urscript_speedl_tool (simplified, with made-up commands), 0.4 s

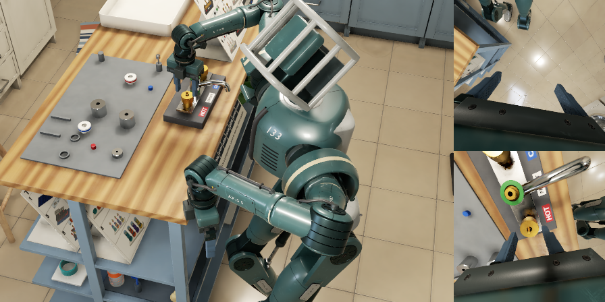R -132 1371 1640, 0 100 0, 91 0 -42, 51. L -53 1228 944, 0 100 0, 25 0 -97, 110. Base. Camera 1485, 0 71 70, 100 0 0

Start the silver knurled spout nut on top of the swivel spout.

right: speedl(in_tool([-0.088, -0.038, -0.018, 0.01, -0.01, -0.62]), a=5)
right: rq_move(138)
left: speedl(in_tool([0.000, 0.000, 0.000, 0.00, 0.00, 0.00]), a=5)
left: rq_move(0)
set_base([0.000, 0.000, 0.000])
